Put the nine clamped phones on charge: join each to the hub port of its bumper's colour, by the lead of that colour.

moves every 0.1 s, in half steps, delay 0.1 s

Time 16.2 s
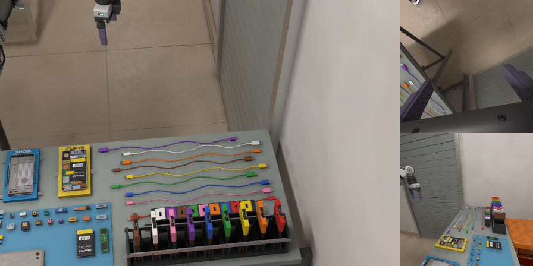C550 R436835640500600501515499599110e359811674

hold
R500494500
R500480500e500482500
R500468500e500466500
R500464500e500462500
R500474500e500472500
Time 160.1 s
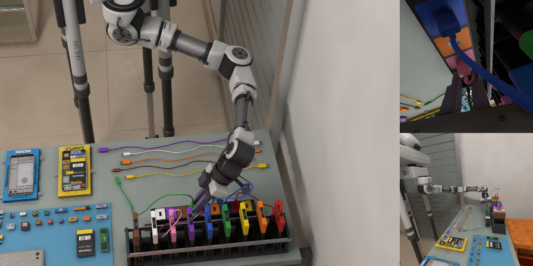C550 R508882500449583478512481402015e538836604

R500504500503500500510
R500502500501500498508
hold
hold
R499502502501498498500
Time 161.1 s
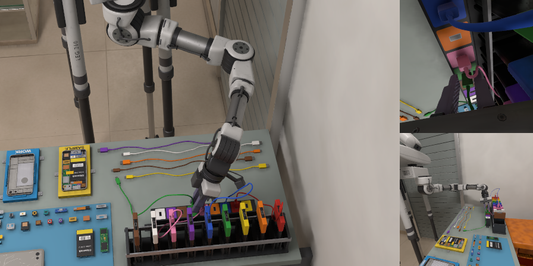C550 R507881500469593480512484402023e539828602

R498498499516496469500e491442458
R497498498516498472500
R498498496519498474500
R500498497520498480500
R500498497515500486500
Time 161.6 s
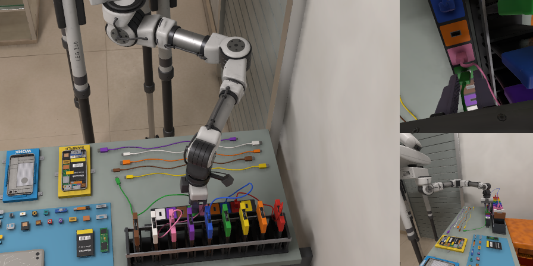C550 R507880500495600494512495401023e536815591

R500500500509500492500
R500500500
hold
R500500500499500502477
hold
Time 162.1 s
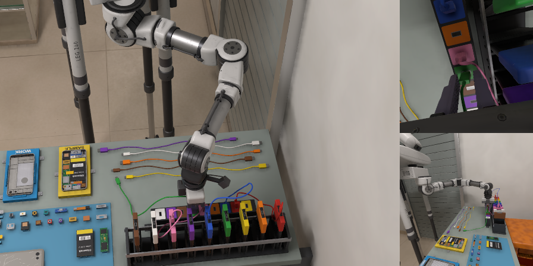C550 R507880499500600500512500401023e533812585

hold
hold
hold
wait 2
R500504500
R500508500
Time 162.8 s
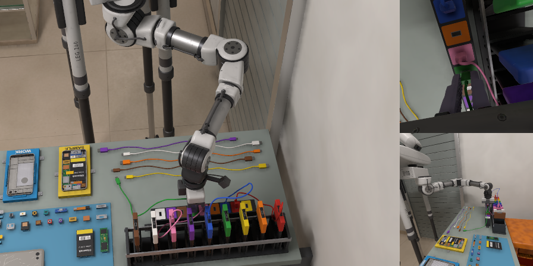C550 R507880499500600499512499401015e533812586

R500514500
R500520500
R500528500
R500528500
R499528502
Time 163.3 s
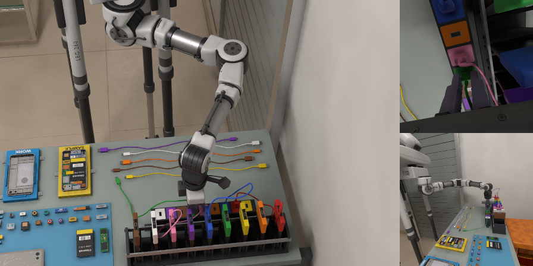C550 R507881499500600499512499401015e533813586

R499528502503500500500
R499518502
R499506502
R499502502
R499498502e498492496
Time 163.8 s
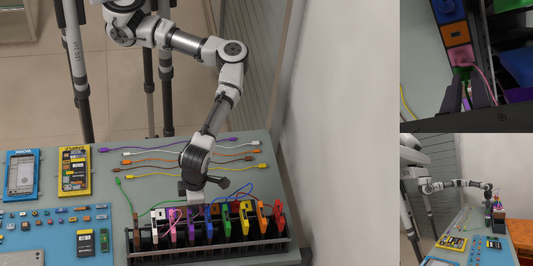C550 R507881499500600500512500401015e533813586

hold
hold
hold
R499498502500500500510
R499498502500500500508
hold
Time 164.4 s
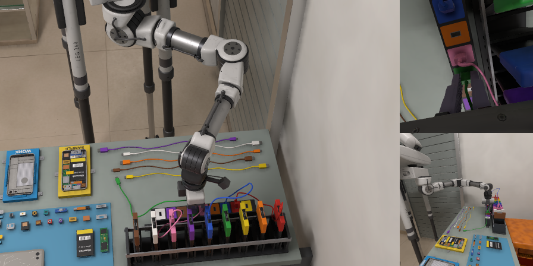C550 R507881499500600499512499401015e533812586

R499498502502500501500
hold
hold
R506486499
R514460501
